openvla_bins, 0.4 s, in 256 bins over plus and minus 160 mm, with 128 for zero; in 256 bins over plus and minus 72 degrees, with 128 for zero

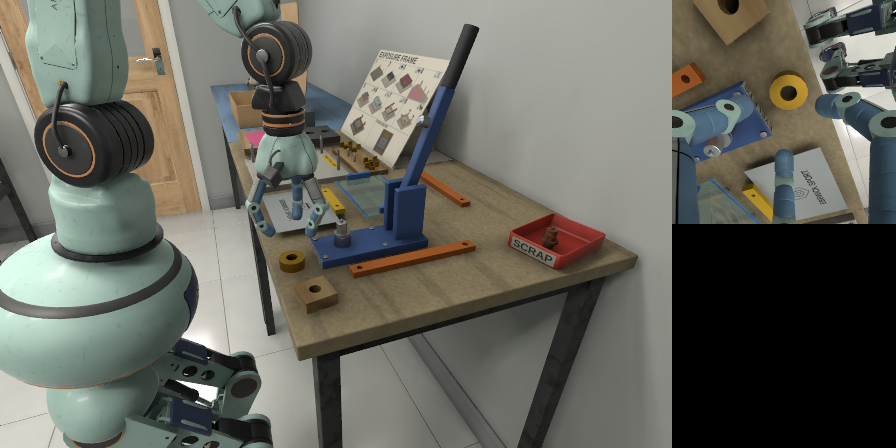R -70 -2 620, 2 88 48, -81 -27 52, 58, tips 0 -36 146, 32 18 146, -32 19 147. Base. Camera 374, -3 -88 -48

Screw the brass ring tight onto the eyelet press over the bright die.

123 141 133 128 126 126 103 128 128 128 128 128 128 128 128 128 128 128 128
